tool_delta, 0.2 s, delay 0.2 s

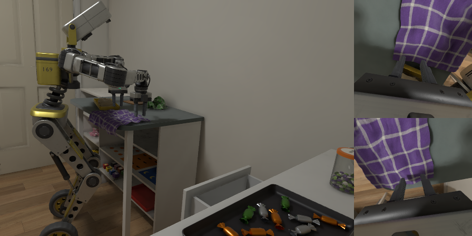R -182 296 1297, -1 100 0, 77 1 64, 40. L -360 296 1527, 0 100 -1, -77 0 -64, 39. Base. Camera 1142, 2 23 97, 100 -7 0

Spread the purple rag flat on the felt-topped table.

R497524529499500500500 L498474530500500500500 B500500500
